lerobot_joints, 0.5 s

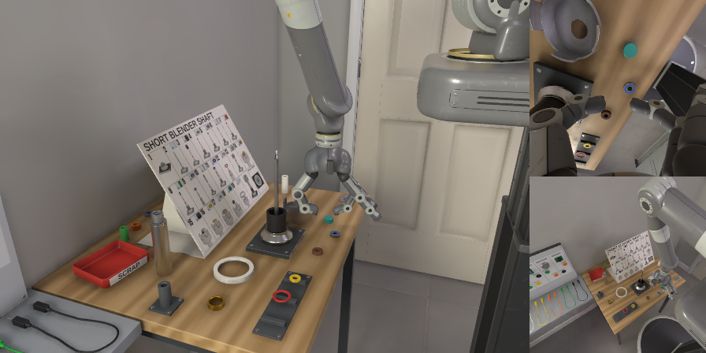R joints -14 62 -24 135 108 33 36, 350 -48 842, -3 8 -100, -95 -32 0, 35, tips 0 -30 158, 30 122 159, 0 28 160, -30 119 162. Torso joints 949. Base. Camera 155 885 1326, 33 -87 -38, -94 -35 -1
{"j1.pos": -14.1, "j2.pos": 62.3, "j3.pos": -23.7, "j4.pos": 134.6, "j5.pos": 107.7, "j6.pos": 32.9, "j7.pos": 36.0, "grip.pos": 23, "thumb_x.pos": 0.0, "thumb_y.pos": -29.9, "thumb_z.pos": 157.9, "index_x.pos": 30.3, "index_y.pos": 122.2, "index_z.pos": 159.2, "middle_x.pos": 0.0, "middle_y.pos": 28.1, "middle_z.pos": 160.3, "ring_x.pos": -30.3, "ring_y.pos": 118.7, "ring_z.pos": 162.2, "t1.pos": 948.7, "forward.pos": 0.0, "left.pos": 0.0, "turn_left.pos": 0.0}

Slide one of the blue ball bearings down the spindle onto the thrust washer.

{"j1.pos": -22.1, "j2.pos": 70.3, "j3.pos": -25.5, "j4.pos": 136.2, "j5.pos": 122.8, "j6.pos": 39.0, "j7.pos": 25.8, "grip.pos": 23, "thumb_x.pos": 0.0, "thumb_y.pos": -29.8, "thumb_z.pos": 158.0, "index_x.pos": 30.3, "index_y.pos": 125.8, "index_z.pos": 155.8, "middle_x.pos": 0.0, "middle_y.pos": 28.2, "middle_z.pos": 160.2, "ring_x.pos": -30.3, "ring_y.pos": 120.7, "ring_z.pos": 160.0, "t1.pos": 948.5, "forward.pos": 0.0, "left.pos": 0.0, "turn_left.pos": 0.0}
